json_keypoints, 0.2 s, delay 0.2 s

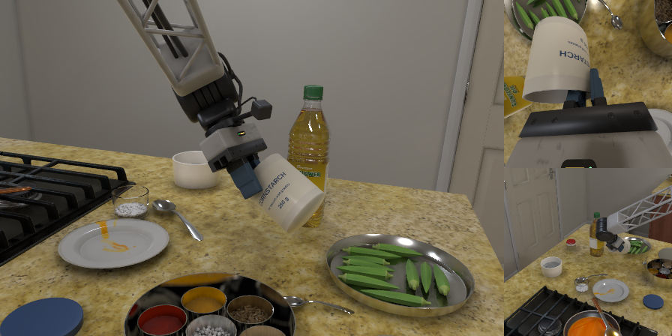R 872 -11 126, -22 -57 -79, -93 36 0, 11. Camera 215 -189 376, 92 26 -30, 28 -96 4
{"arm": {"points": [898.4, 57.7, 221.3, 886.9, -16.2, 126.1, 857.7, -4.9, 126.0]}}

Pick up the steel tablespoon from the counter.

{"arm": {"points": [884.6, 22.6, 236.2, 886.0, -12.1, 120.6, 860.5, -2.4, 120.6]}}
